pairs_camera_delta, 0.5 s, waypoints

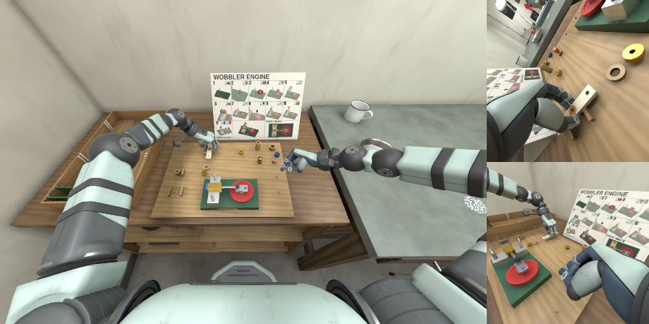R 137 25 553, -67 62 40, -35 -75 57, 0, tips 18 37 68, 14 41 105, 5 37 62, -9 34 56. L -156 -61 751, 0 54 84, -100 0 0, 18, tips 13 -24 104, 20 -54 105, 5 -55 105, -8 -34 50. Base. Head 0 53. Camera 596, 0 -60 -80

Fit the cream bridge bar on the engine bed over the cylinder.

R: position x=+0 y=+0 z=+0 thumb thumb_x=+0 thumb_y=+0 thumb_z=+0 index index_x=+0 index_y=+0 index_z=+0 middle middle_x=+0 middle_y=+0 middle_z=+0 ring ring_x=+0 ring_y=+0 ring_z=+0 | L: position x=+3 y=-6 z=-29 grip=-15 thumb thumb_x=+0 thumb_y=-10 thumb_z=-2 index index_x=-1 index_y=+5 index_z=-1 middle middle_x=+1 middle_y=+4 middle_z=-1 ring ring_x=+0 ring_y=-1 ring_z=-3 | base forward=+0 left=+0 turn_left=+0.0
